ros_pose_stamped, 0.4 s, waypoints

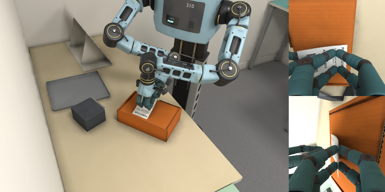R 386 -4 118, 84 -8 -53, -53 -2 -85, 0, tips 19 -4 130, 19 7 130, -19 7 130, -19 -4 130. L 457 18 132, -1 0 -100, 100 2 -1, 0, tips 18 5 131, 19 -8 130, -19 -5 130, -19 8 130. Base. Camera 1157 382 858, -67 -36 -65, -50 87 3
right_pose: {position: {x: 0.3862, y: -0.0042, z: 0.1182}, orientation: {x: -0.612, y: 0.625, z: -0.370, w: 0.313}}
right_gripper: {position: 0.0000}
right_thumb: {thumb_x: 0.0187, thumb_y: -0.0036, thumb_z: 0.1300}
right_index: {index_x: 0.0186, index_y: 0.0071, index_z: 0.1301}
right_middle: {middle_x: -0.0186, middle_y: 0.0071, middle_z: 0.1301}
right_ring: {ring_x: -0.0186, ring_y: -0.0038, ring_z: 0.1301}
left_pose: {position: {x: 0.4571, y: 0.0178, z: 0.1324}, orientation: {x: -0.699, y: -0.715, z: 0.001, w: 0.004}}
left_gripper: {position: 0.0000}
left_thumb: {thumb_x: 0.0182, thumb_y: 0.0047, thumb_z: 0.1308}
left_index: {index_x: 0.0186, index_y: -0.0085, index_z: 0.1304}
left_middle: {middle_x: -0.0186, middle_y: -0.0047, middle_z: 0.1302}
left_ring: {ring_x: -0.0186, ring_y: 0.0085, ring_z: 0.1300}
base: {forward: 0.0000, left: 0.0000, turn_left: 0.000}

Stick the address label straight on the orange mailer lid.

right_pose: {position: {x: 0.3819, y: -0.0051, z: 0.0994}, orientation: {x: -0.637, y: 0.632, z: -0.342, w: 0.279}}
right_thumb: {thumb_x: 0.0187, thumb_y: 0.0093, thumb_z: 0.1231}
right_index: {index_x: 0.0186, index_y: -0.0139, index_z: 0.1181}
right_middle: {middle_x: -0.0186, middle_y: -0.0138, middle_z: 0.1182}
right_ring: {ring_x: -0.0186, ring_y: 0.0171, ring_z: 0.1180}
left_pose: {position: {x: 0.4582, y: -0.0050, z: 0.0952}, orientation: {x: -0.699, y: -0.715, z: 0.001, w: 0.000}}
left_thumb: {thumb_x: 0.0182, thumb_y: 0.0023, thumb_z: 0.1299}
left_index: {index_x: 0.0186, index_y: -0.0046, index_z: 0.1291}
left_middle: {middle_x: -0.0186, middle_y: -0.0005, middle_z: 0.1289}
left_ring: {ring_x: -0.0186, ring_y: 0.0046, ring_z: 0.1288}
base: {forward: 0.0001, left: 0.0000, turn_left: 0.000}
